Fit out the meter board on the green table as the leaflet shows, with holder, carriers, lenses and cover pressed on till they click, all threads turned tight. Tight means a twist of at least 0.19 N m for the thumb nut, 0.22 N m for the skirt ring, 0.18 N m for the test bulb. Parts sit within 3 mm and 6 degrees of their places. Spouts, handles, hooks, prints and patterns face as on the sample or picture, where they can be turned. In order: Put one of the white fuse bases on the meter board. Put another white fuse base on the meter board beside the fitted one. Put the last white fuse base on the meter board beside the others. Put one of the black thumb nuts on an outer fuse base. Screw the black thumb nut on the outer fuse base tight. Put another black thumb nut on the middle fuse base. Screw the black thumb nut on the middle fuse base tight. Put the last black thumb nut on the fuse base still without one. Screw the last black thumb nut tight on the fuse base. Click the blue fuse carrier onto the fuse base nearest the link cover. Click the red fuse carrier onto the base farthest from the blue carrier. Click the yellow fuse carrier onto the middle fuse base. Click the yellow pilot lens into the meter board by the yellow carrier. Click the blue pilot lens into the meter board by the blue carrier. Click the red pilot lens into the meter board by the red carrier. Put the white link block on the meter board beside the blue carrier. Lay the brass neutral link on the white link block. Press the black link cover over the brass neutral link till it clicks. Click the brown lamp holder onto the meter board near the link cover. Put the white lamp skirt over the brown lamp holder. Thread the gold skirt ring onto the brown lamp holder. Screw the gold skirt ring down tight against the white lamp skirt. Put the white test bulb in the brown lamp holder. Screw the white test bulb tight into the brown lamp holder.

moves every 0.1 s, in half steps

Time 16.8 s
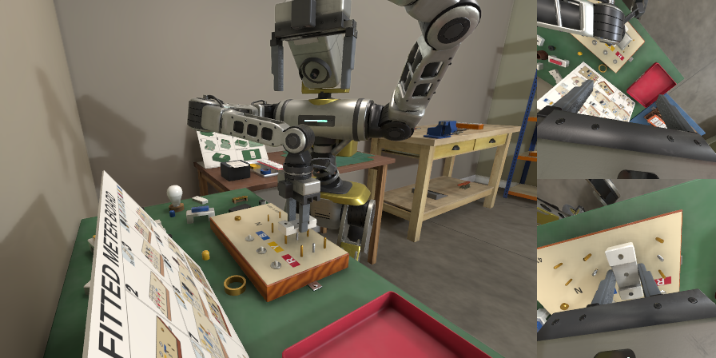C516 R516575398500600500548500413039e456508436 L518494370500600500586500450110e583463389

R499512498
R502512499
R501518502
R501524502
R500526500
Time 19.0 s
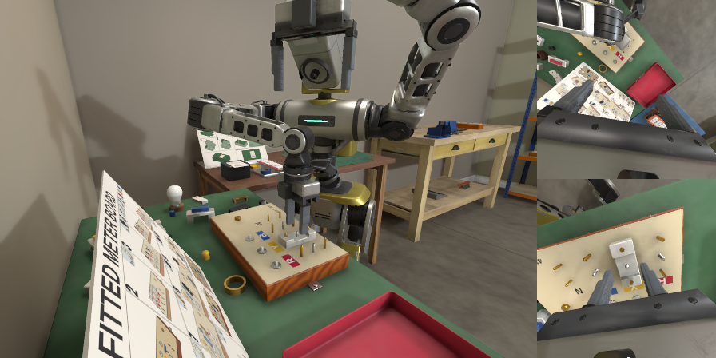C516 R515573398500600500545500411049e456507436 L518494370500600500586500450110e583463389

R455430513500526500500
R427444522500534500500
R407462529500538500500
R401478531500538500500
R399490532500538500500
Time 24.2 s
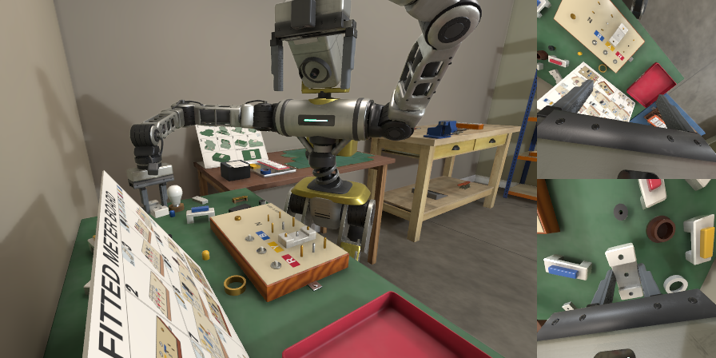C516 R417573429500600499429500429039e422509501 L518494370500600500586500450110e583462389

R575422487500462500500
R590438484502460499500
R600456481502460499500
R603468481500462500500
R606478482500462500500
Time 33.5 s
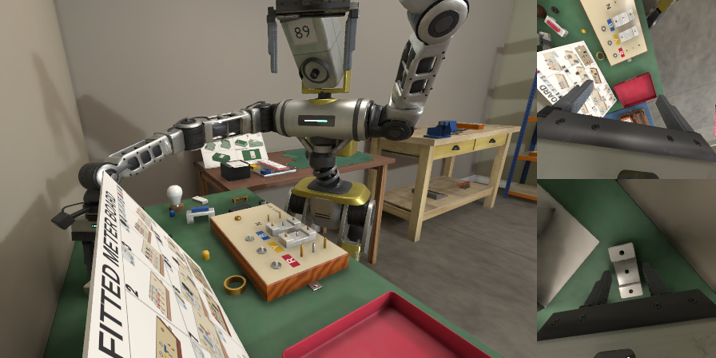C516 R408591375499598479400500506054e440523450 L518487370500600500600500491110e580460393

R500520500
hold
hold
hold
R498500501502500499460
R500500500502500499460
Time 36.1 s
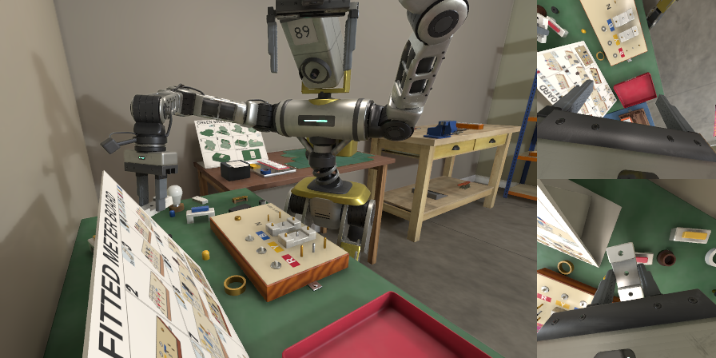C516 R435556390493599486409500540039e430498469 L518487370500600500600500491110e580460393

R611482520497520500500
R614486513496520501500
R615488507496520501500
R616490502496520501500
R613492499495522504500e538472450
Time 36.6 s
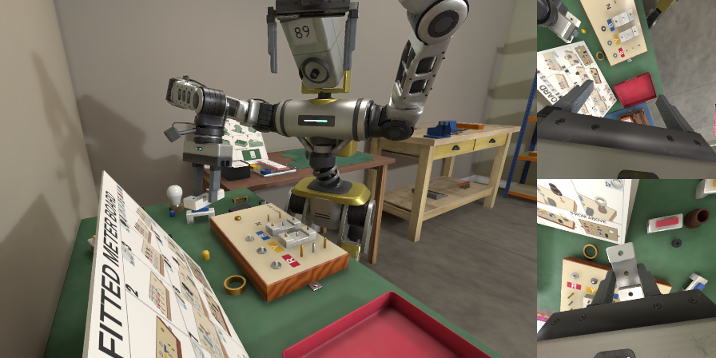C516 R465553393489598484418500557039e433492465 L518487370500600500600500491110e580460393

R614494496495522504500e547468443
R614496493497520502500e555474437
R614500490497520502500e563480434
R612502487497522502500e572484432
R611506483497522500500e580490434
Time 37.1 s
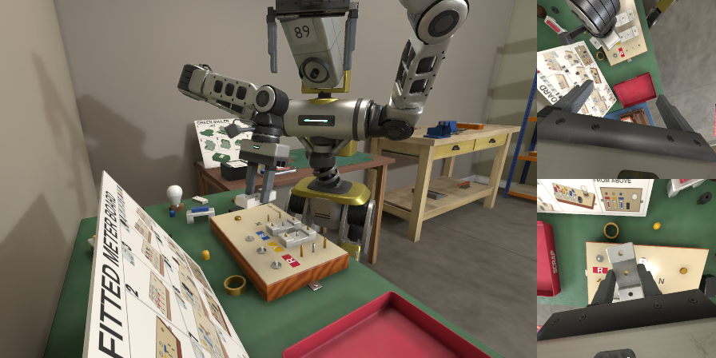C516 R495553390482597483430500572039e449486448 L518487370500600500600500491110e580459393

R610512481499522498500
R609522479499522498500
R603534479502522499500
R587556480502522496500
R567574483501520494500
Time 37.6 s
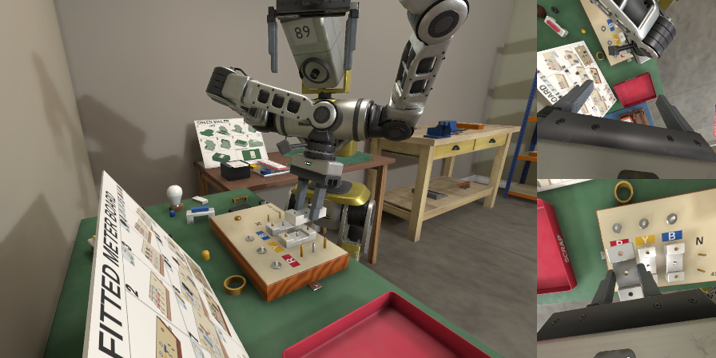C516 R521563385481598488446500584039e472490432 L518487370500600500600500491110e580460393

R537572490501514494500
R513556498502510496500
R500532500
R500514500
hold
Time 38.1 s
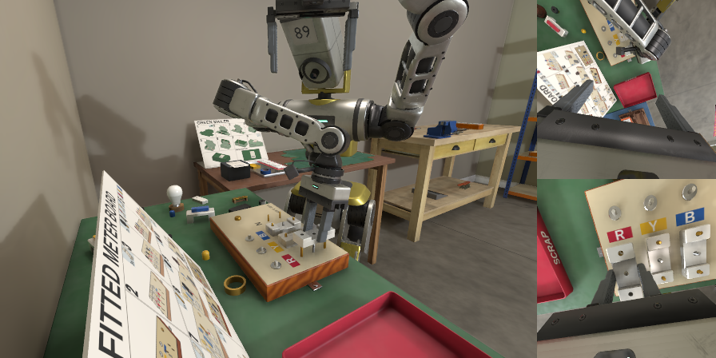C516 R524573384483598490451500587039e477497428 L518487370500600500600500491110e580460393

hold
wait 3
R497504500
R497510500
R499514498
R500512500
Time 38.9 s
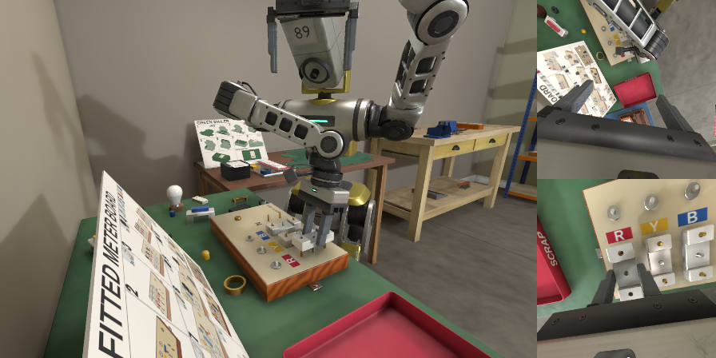C516 R524576384483598490451500587039e477499428 L518487370500600500600500491110e580460393

R500518500
R499524498
R499526498
R500522500
R499518498
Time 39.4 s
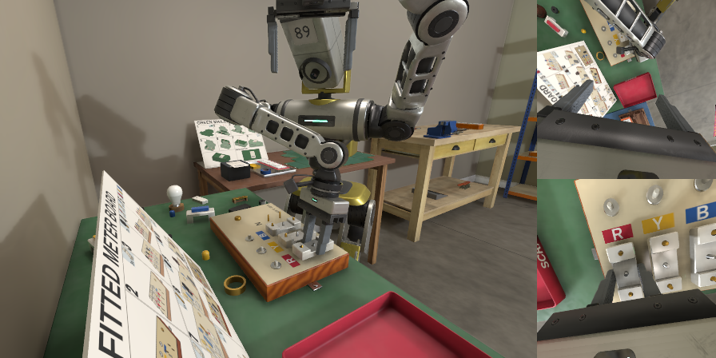C516 R524582384483598490451500587039e478502427 L518487370500600500600500491110e580460393

R499512498
hold
hold
hold
R498502501500498500510
R498502501500498500509
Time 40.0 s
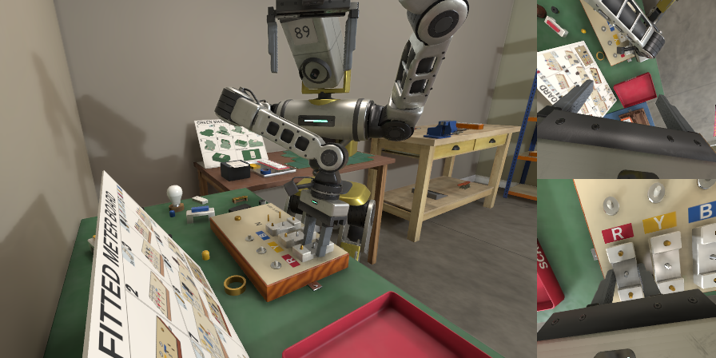C516 R524582384482598490451500587041e478502427 L518487370500600500600500491110e580460393

hold
R500500500
hold
hold
R500480500
R498460501
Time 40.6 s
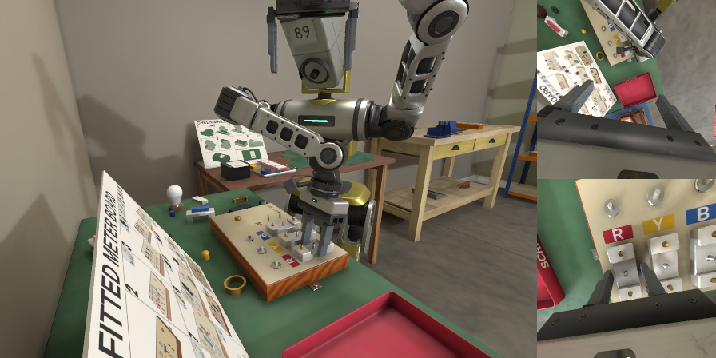C516 R524580384483598490451500587048e477502427 L518487370500600500600500491110e580460393

R491440502502494499500
R478432507500488497490
R448440514502480496500
R419458522504474495500
R403476527505472496500
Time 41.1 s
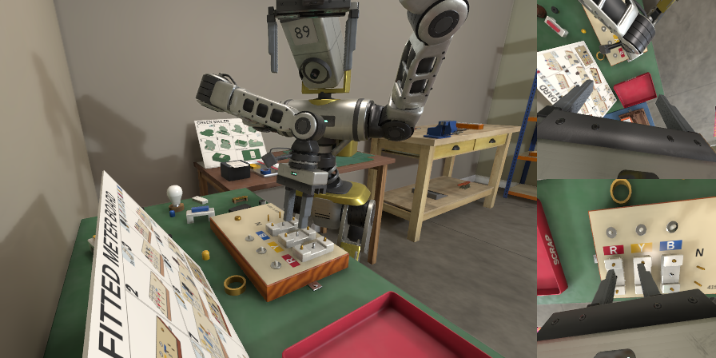C516 R511566387488599489437501578038e465494434 L518487370500600500600500491110e580460393

R400484529503470498500
R400490529505470496500
R399494527505470496500
R397498529505472496500e429504569
R397500529505472496500
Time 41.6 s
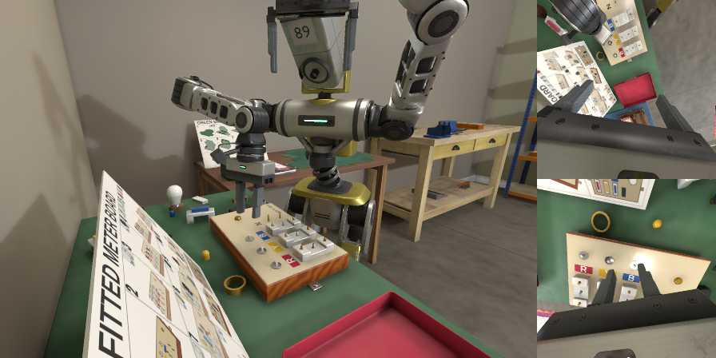C516 R484564395494599490419501558038e442494451 L518487370500600500600500491110e580460393

R400500529506470498500
R398502530506470498500
R397504529506470498500
R397506529504470499500
R397510529504470499500
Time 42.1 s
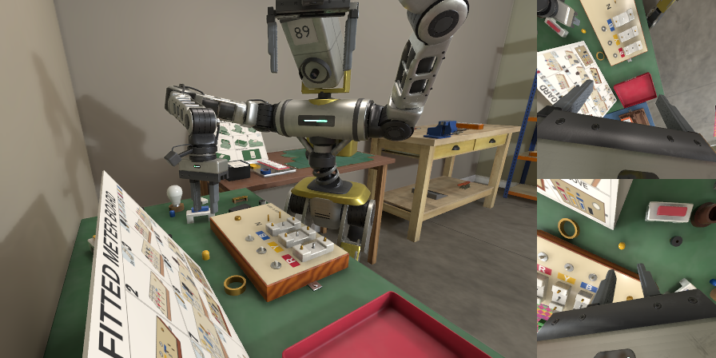C516 R457565403498600493406501534038e429498470 L518487370500600500600500491110e580460393

R398514530507470500500e478514554
R400520529507470500500e483514545
R405528526504470499500e486518538
R416548524504472499500
R434562519506474501500
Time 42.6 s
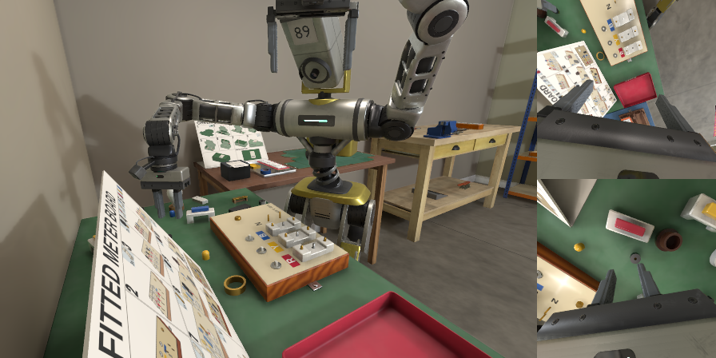C516 R432574410501600498400501509038e424503481 L518487370500600500600500491110e580460393

R463560510504480502500
R485548503501490502500
R498528501500496500500
hold
R502502499
hold
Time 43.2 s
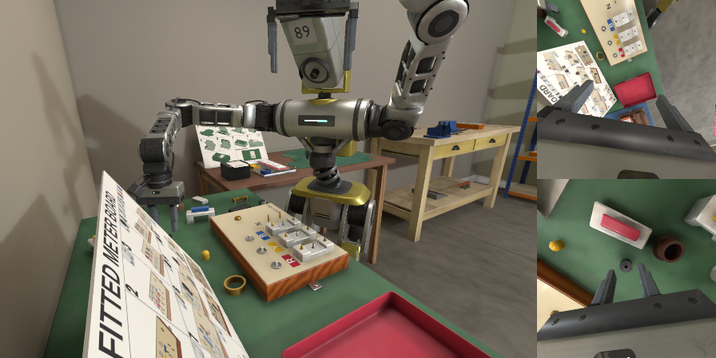C516 R429582411500600500400500501038e424508481 L518487370500600500600500491110e580460393

hold
hold
R500508497
R500516497
R502526499
R500530500
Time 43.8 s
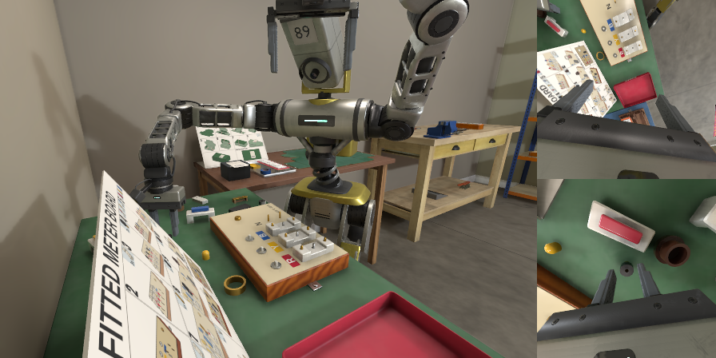C516 R429586411500600500400500501038e424509480 L518487370500600500600500491110e580460393

R500526500
R500518500
hold
R500504500
hold
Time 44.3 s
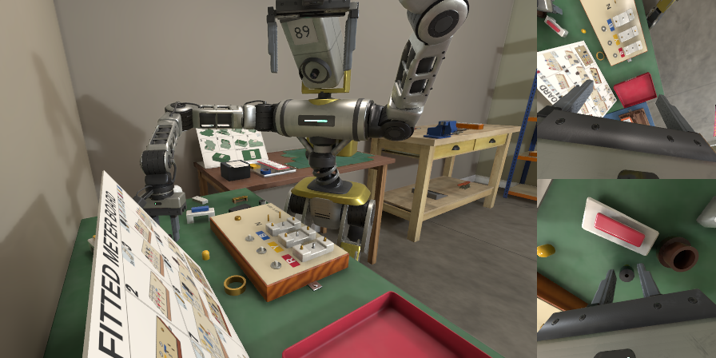C516 R429590411500600500400500501038e424511479 L518487370500600500600500491110e580460393

R500500500500500500462
hold
hold
hold
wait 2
R502480499500498500500
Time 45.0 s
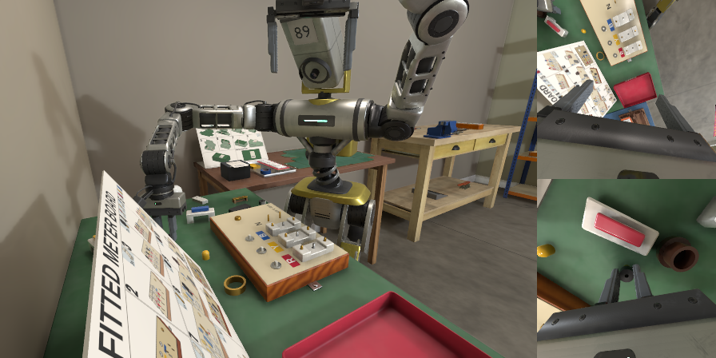C516 R429589411500600500400500501023e424511479 L518487370500600500600500491110e580460393

R508460497500494500500
R534444490500482500500
R564440483500470500500
R587446476501464502500e514466468
R595458474500464500500
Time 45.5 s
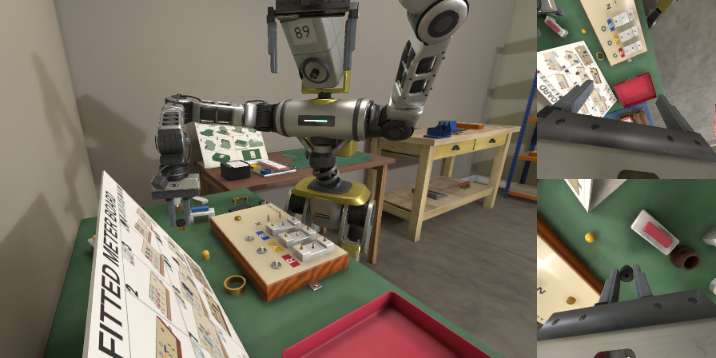C516 R443575407499600500402499479023e426505476 L518487370500600500600500491110e580460393

R599468472500466500500
R601472473500466500500
R601476473502464499500
R603478471500464497500
R601480473499466498500
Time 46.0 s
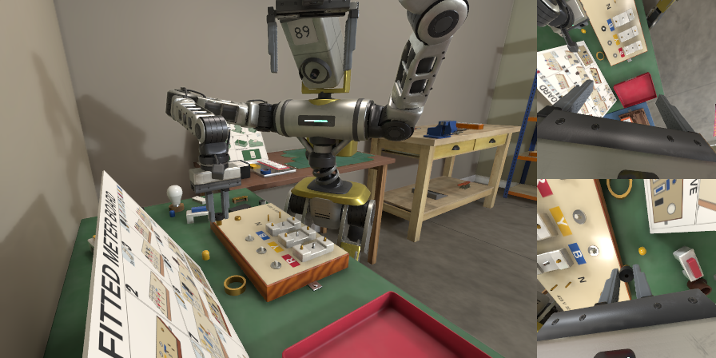C516 R470568399500600500414500449023e433501462 L518487370500600500600500491110e580460393

R601480473500466500500e545484437
R603482471500464500500e553482436
R605484470500464500500
R602486470499466498500
R602486470499466498500
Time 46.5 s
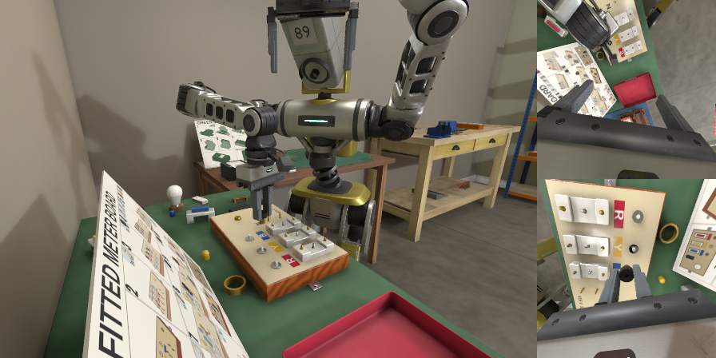C516 R497564391500600500435500424023e447498445 L518487370500600500600500491110e580460393

R603492471500464500500
R603496471500464500500
R599512472500466500500
R588526475499468498500
R557538486499476498500
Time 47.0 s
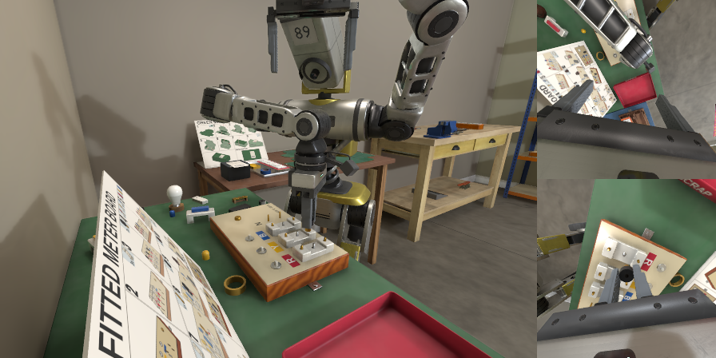C516 R523567384500600500461500408023e467501431 L518487370500600500600500491110e580460393

R522540493499488498500
R503528498
R500514500500498500500
hold
hold
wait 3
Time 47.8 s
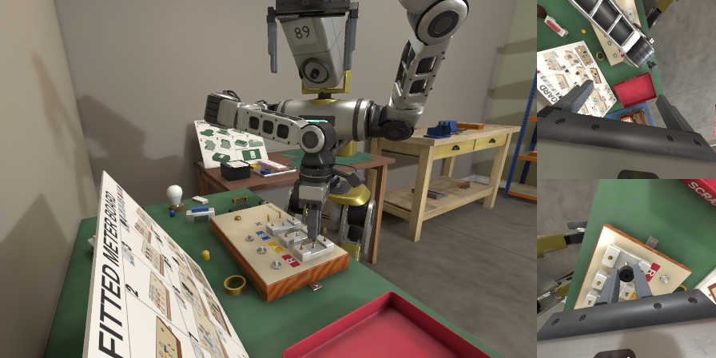C516 R524572384500600500465500406023e469505429 L518487370500600500600500491110e580460393

R502504499
R502510499
R503512500
R502512499
R500510500
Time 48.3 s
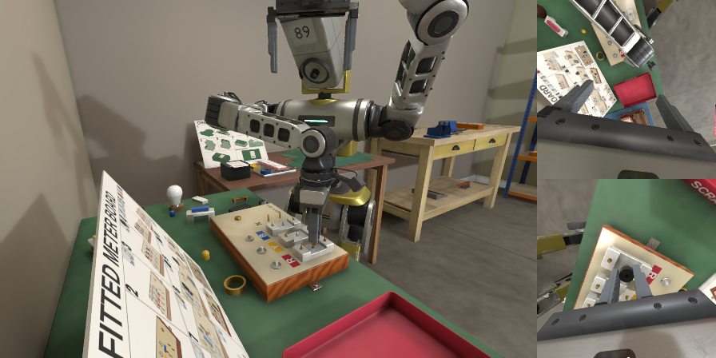C516 R524574384500600500465500406023e470506429 L518487370500600500600500491110e580460393

R500510500
R500508500
R500508500
hold
hold
R500506500500544500500
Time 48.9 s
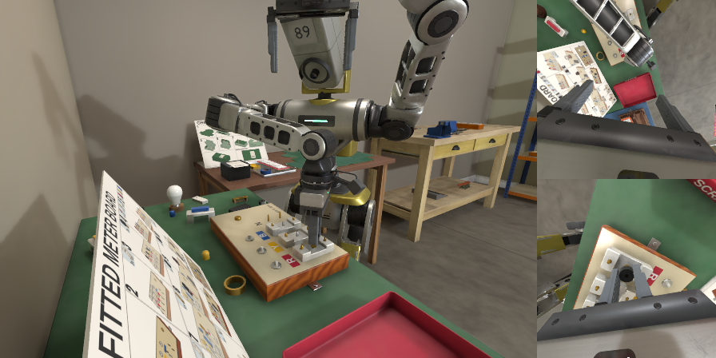C516 R524576384500600500465500406023e470507429 L518487370500600500600500491110e580460393

R500506500500588500500
R500506500500608500500
R500506500500608500500e503488500
R500506500500608500500
R500506500500608500500
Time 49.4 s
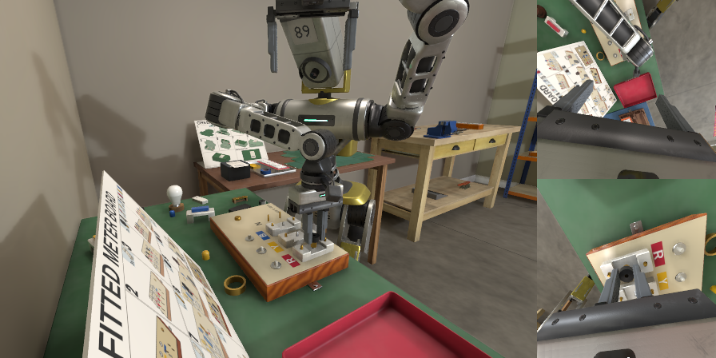C516 R524576384500600500405500468023e471504429 L518487370500600500600500491110e580459393

R501506502500610500500
R501506502500610500500
R501506502500608500500
R503506500500608500500
R503506500500608500500e512484499
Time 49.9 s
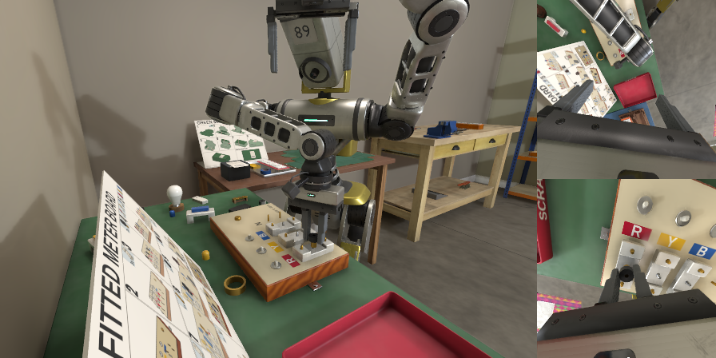C516 R524576384500600500421500561023e472501429 L518487370500600500600500491110e580459393

R503506500500610500500
R503506500500610500500
R503506500502608499500
R503506500502608499500
R504506499500602500500
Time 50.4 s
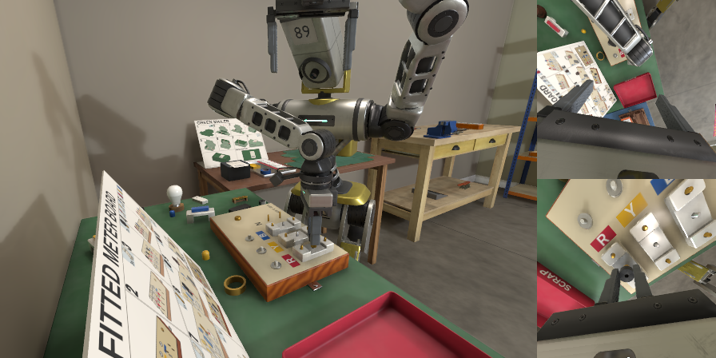C516 R524576384500600500507500600023e474497429 L518487370500600500600500491110e580459393

R504506499502566499500
R504506499502526499500
hold
hold
R504506499500500500510
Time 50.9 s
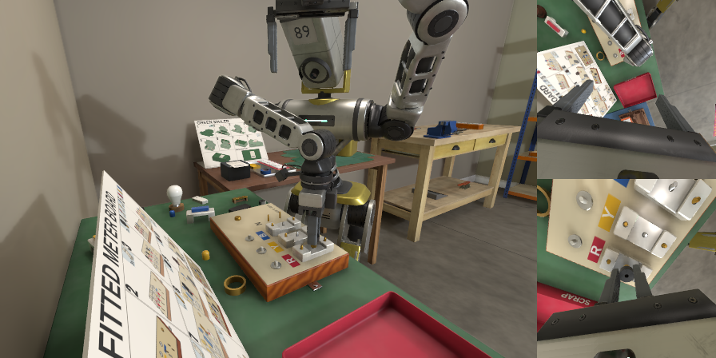C516 R524576384500600500536500593023e474495429 L517487370500600500600500491110e580459393

R504506499500500500508
hold
hold
R500500500502492499500
R500500500502454499500
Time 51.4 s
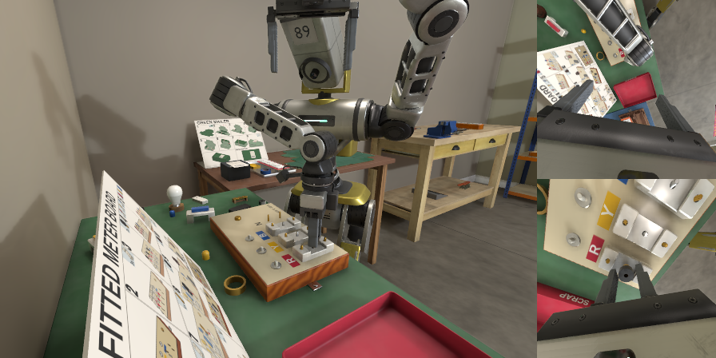C516 R525576384500600500534500594031e475496429 L518487370500600500600500491110e580459393

R499500498500414500500
R499498498499392498500
R500500500500388500500
R498500501500386500500
R500500500500386500500
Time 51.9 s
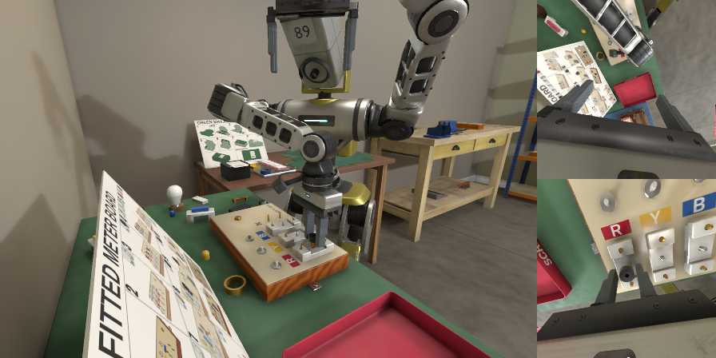C516 R524576384500600501446499584031e473500429 L518487370500600500600500491110e580459393

R500500500499388498500
R500500500499388498500
R500500500500388500500
R500500500498386501500
R500500500500386500500
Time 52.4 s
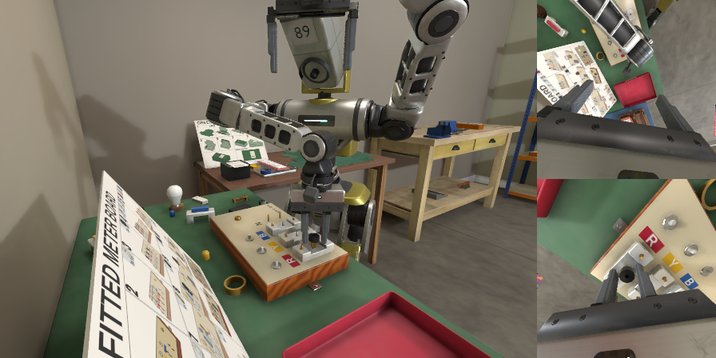C516 R524576384500600500400500497031e471504429 L518487370500600500600500491110e580459393

R500500500500388500500
R499500498499388498500
R500500500499388498500
R500500500500388500500
R500500500500386500500
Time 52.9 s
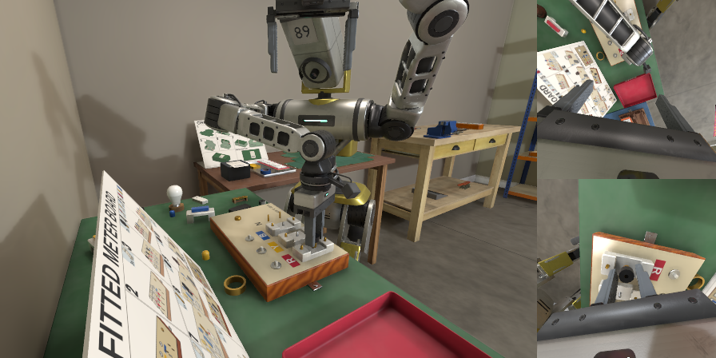C516 R524576384500600500451500413031e470507429 L518487370500600500600500491110e580459393

R500500500500386500500
R500500500500388500500e500502500
R500502500500388500500
R500500500500388500500
R500500500500386500500
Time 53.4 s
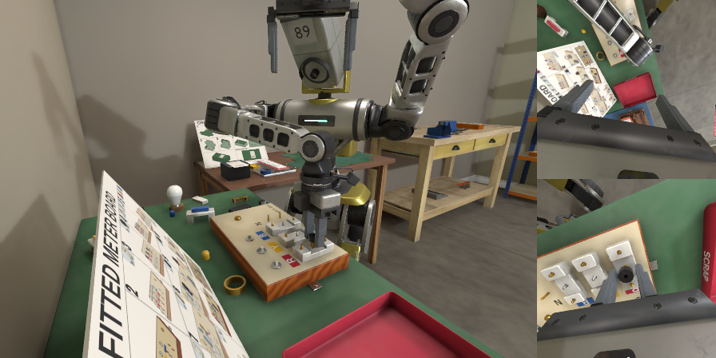C516 R524576384500600500549500413031e469509429 L518487370500600500600500491110e580460393

R500500500500386500500
R500500500500388500500
R500500500500388500500
R500500500500388500500
R500500500500388500500
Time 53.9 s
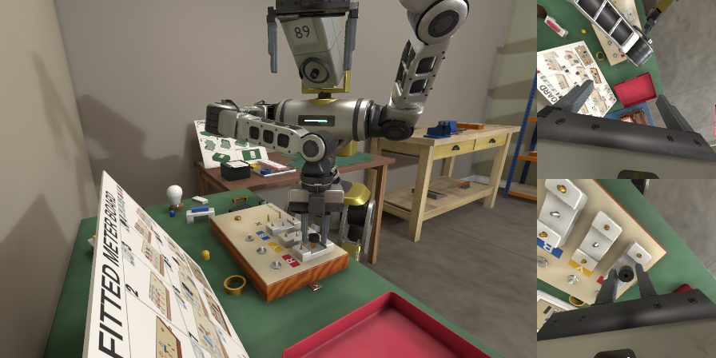C516 R524576384500600500600500497031e469511429 L518487370500600500600500491110e580460393

R500500500500386500500
R500500500500394500500
R500500500500432500500
hold
hold
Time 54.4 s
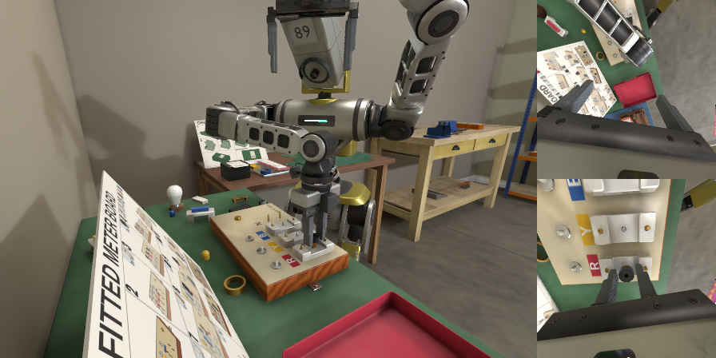C516 R524576384500600500577500563031e469512429 L518487370500600500600500491110e580460393

R498500501500500500468
hold
R500500500
hold
R500500500500508500500
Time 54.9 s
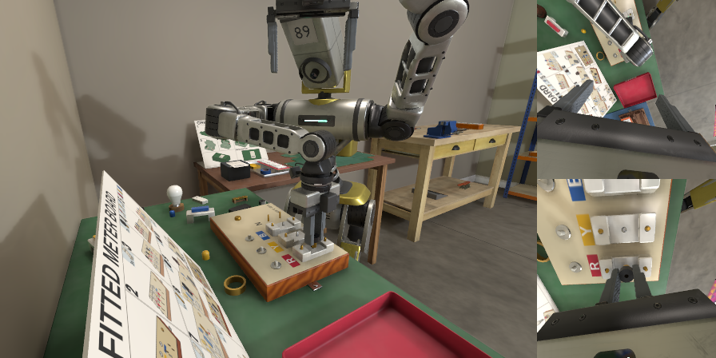C516 R524576384500600501577500564022e469512429 L518487370500600500600500491110e580460393

R500500500500544500500
R500500500500582500500
R500500500500602500500
R500500500500606500500e498490501
R500500500500608500500 Le501496504
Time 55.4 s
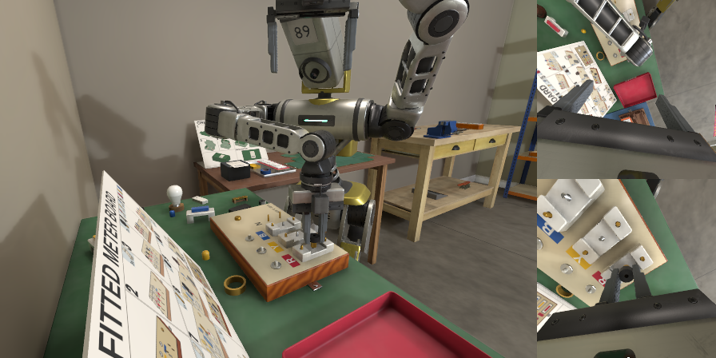C516 R524576384500600500600500500022e469511429 L518487370500600500600500491110e580459393

R500500500500608500500
R500500500500606500500e504488499
R500500500500606500500
R500500500500608500500
R500500500500608500500
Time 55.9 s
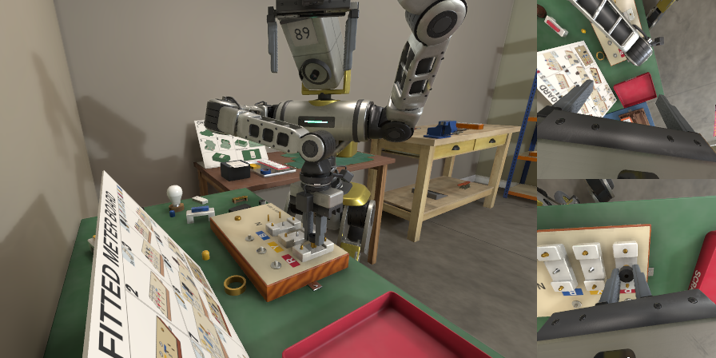C516 R524576384500600500556500417022e469508429 L518487370500600500600500491110e580460394

R500500500500606500500
R500500500500606500500
R500500500500608500500
R500500500500608500500
R500500500500606500500
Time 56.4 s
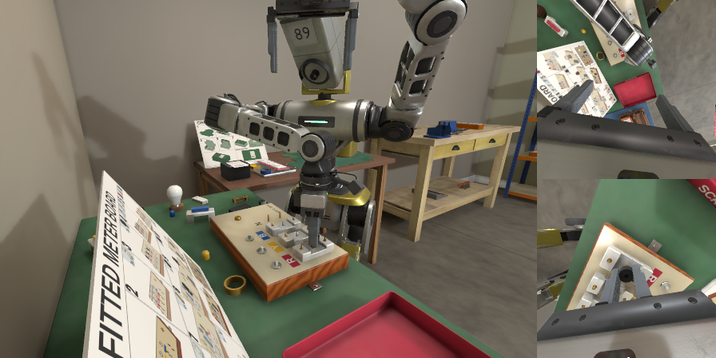C516 R524576384500600499462500407022e470507429 L518487370500600500600500491110e580460394

R500500500500606500500
R500500500500608500500
R500500500502608499500
R500500500502606499500
R500500500500606500500
